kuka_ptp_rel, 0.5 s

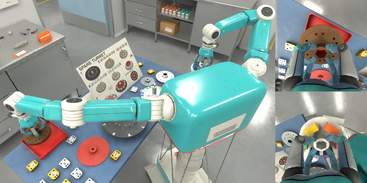R joints 117 70 -86 136 -60 78 120, 286 -183 201, -1 0 -100, -82 57 0, 34, tips 0 -23 122, 24 0 122, 0 24 122, -23 0 122. L joints 60 100 -84 44 -60 81 -34, 296 802 99, 0 0 -100, 98 17 0, 34, tips 0 25 122, 25 0 122, 0 -23 123, -23 0 122. Torso joints 410. Base. Camera -421 544 908, 66 -28 -70, -40 -91 -2

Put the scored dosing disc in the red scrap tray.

R: GRIP(19.3)
R: SET_middle({middle_x 0.0, middle_y 0.0, middle_z -1.0})
R: SET_ring({ring_x -0.1, ring_y 0.0, ring_z 0.0})
L: PTP_REL {A1 -3.16, A2 2.25, A3 -0.81, A4 8.28, A5 1.77, A6 -5.64, A7 3.77}
L: GRIP(19.1)
